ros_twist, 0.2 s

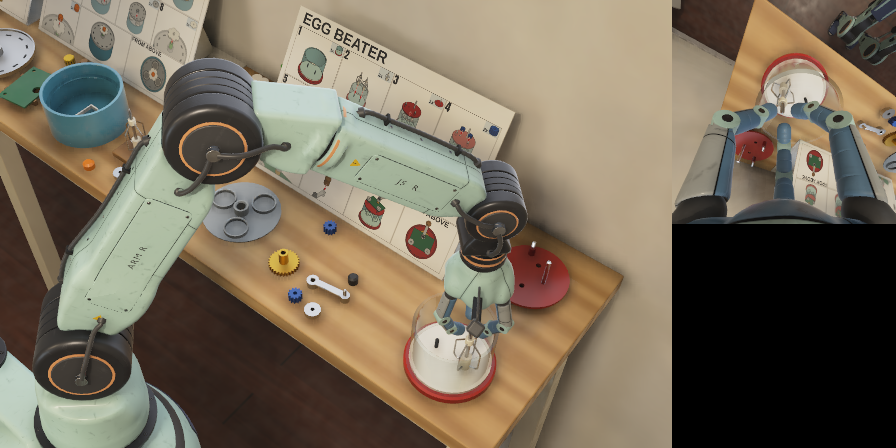R 350 -342 130, 0 -2 -100, 0 100 -2, 19, tips 0 -18 146, 15 9 146, -15 9 146. Base. Camera -312 -646 1170, 50 41 -76, 64 -77 0

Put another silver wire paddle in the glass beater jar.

twist: {linear: {x: 0.002, y: 0.112, z: 0.091}, angular: {x: 0.00, y: 0.00, z: 0.00}}
gripper: {position: 0.022}
thumb: {thumb_x: 0.000, thumb_y: 0.000, thumb_z: 0.000}
index: {index_x: 0.000, index_y: 0.000, index_z: 0.000}
middle: {middle_x: 0.000, middle_y: 0.000, middle_z: 0.000}
cmd_vel: {linear: {x: 0.000, y: 0.000}, angular: {z: 0.00}}
